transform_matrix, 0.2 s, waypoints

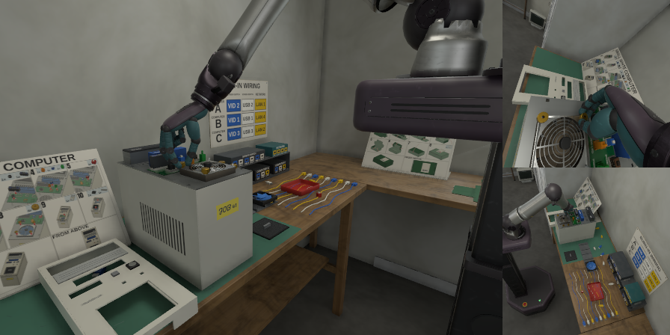R 490 252 271, 1 -1 -100, 48 88 -1, 7, tips 15 35 123, 24 57 126, 6 58 125, -10 43 56, -22 42 51. Base. Camera -26 614 422, 63 -73 -26, -76 -65 0
matrix: -0.875 0.483 0.009 0.490 0.483 0.875 -0.013 0.252 -0.014 -0.007 -1.000 0.271; gripper: 0.007; thumb: 0.015 0.035 0.123; index: 0.024 0.057 0.126; middle: 0.006 0.058 0.125; ring: -0.010 0.043 0.056; little: -0.022 0.042 0.051
base: 0.000 0.000 0.000

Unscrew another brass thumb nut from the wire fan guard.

matrix: -0.917 -0.399 0.002 0.492 -0.399 0.917 0.002 0.252 -0.003 0.001 -1.000 0.273; gripper: 0.000; thumb: 0.015 0.048 0.119; index: 0.023 0.050 0.123; middle: 0.006 0.052 0.122; little: -0.021 0.040 0.052
base: 0.000 0.001 0.000
